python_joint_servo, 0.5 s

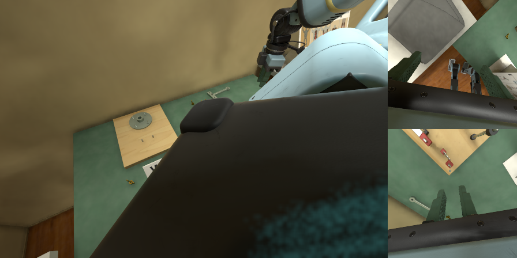R joints 52 138 -74 108 -47 48 -65, 160 -667 182, 0 1 -100, -42 91 1, 25. L joints 135 52 -53 139 122 -113 95, 303 222 381, 25 1 -97, 0 -100 -1, 110. Torso joints 372. Base. Head -62 52. Camera 162 -66 535, 29 -54 -79, -88 -47 0
right.servo_j([0.916, 2.400, -1.296, 1.878, -0.821, 0.835, -1.130])
right.gripper.move(0.025)
left.servo_j([2.364, 0.902, -0.919, 2.433, 2.125, -1.981, 1.651])
left.gripper.move(0.110)
torso.move(0.372)
base.move(0.000, 0.000, 0.000)
head.move(-1.082, 0.907)

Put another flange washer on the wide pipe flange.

right.servo_j([1.011, 2.339, -1.597, 1.605, -0.655, 0.839, -1.034])
left.servo_j([2.365, 0.901, -0.919, 2.433, 2.125, -1.981, 1.652])
